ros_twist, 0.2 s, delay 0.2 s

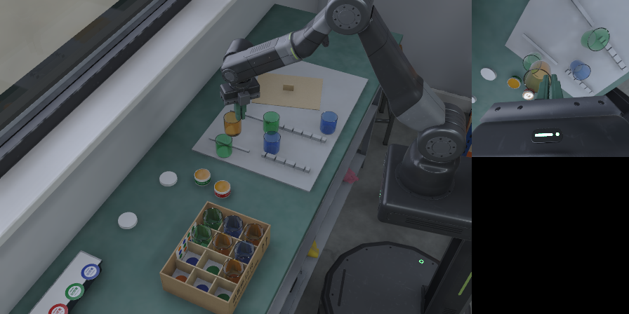R 628 -65 985, 0 0 -100, -82 -58 0, 5. Base. Camera 293 1100 2066, 20 -66 -72, -96 -28 -1

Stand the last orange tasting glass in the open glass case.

twist: {linear: {x: 0.001, y: 0.236, z: -0.003}, angular: {x: 0.00, y: 0.00, z: 0.00}}
gripper: {position: 0.000}
cmd_vel: {linear: {x: 0.000, y: 0.000}, angular: {z: 0.00}}
